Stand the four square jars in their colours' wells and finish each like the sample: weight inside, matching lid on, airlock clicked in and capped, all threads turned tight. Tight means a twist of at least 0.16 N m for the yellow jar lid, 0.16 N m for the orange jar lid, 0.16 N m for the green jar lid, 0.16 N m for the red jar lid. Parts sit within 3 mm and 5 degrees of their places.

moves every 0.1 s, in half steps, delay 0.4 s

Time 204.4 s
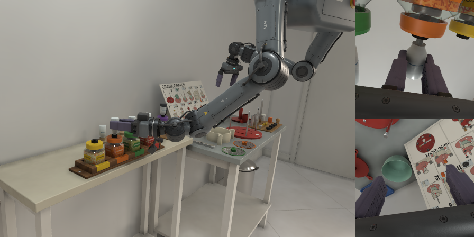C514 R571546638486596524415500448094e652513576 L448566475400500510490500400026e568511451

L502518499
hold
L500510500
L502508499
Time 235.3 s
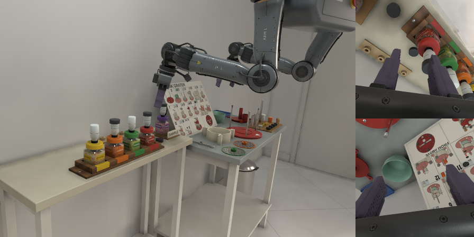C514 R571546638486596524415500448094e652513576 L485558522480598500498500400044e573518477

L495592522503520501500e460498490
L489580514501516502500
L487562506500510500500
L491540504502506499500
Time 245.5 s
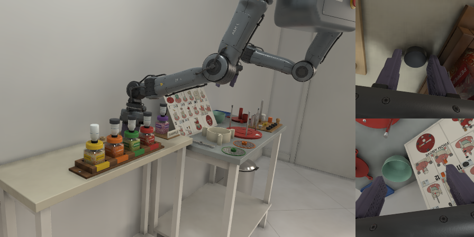C514 R571546638486596524415500448094e652513576 L455598517489598482586500449041e537514488

hold
hold
L500500500500500500460
hold
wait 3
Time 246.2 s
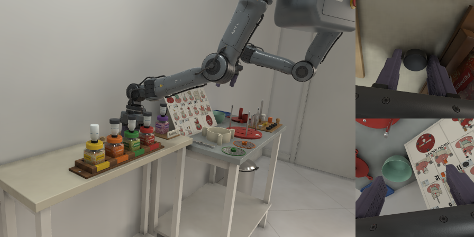C514 R571546638486596524415500448094e652513576 L455600517489598482586500449041e536514488

hold
L500496500
L500490500
L499472498500502500500
L498444496500506500500
L497422493499512498500
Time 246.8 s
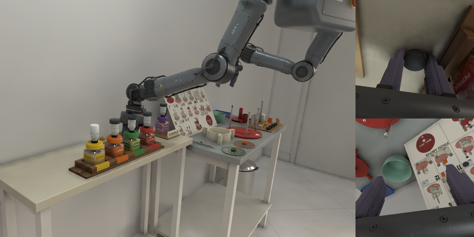C514 R571546638486596524415500448094e652513576 L455600517489598482586500449034e536514488

L496408486499514498500
L492404477500514500500
L489408467499516498500
L486414456499516498500
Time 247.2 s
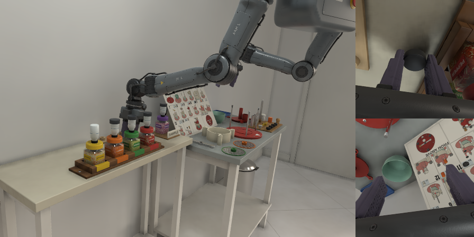C514 R571546638486596524415500448094e652513576 L455593517488598483585501448034e539515486

L482420442500516500500
L481430431500516500500
L480442423499514498500
L476456416499514498500
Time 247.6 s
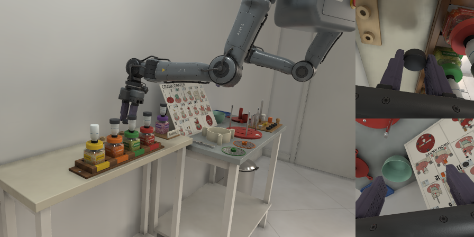C514 R571546638486596523415500448094e652513576 L454575513487598484580501439034e542515480

L472466412500514500500
L473472409498516501500
L472474407498516501500
L472484407498514501500
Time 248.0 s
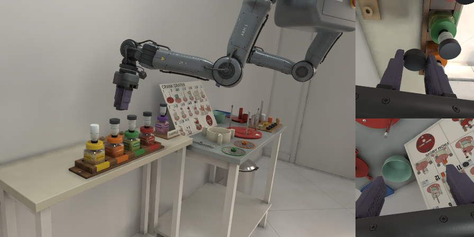C514 R571546638486596523415500448094e652513576 L450557497486598486570500429034e543516479

L472496407500514500500
L477518418500514500500
L483544440498514501500
L490554465498510501500
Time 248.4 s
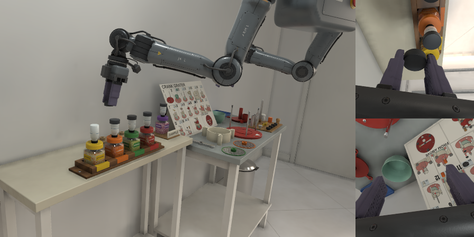C514 R571546638486596523415500448094e652513575 L443550477484598488561500421034e541515478

L497550484499506503500
L500534496499504503500
L502516499
hold
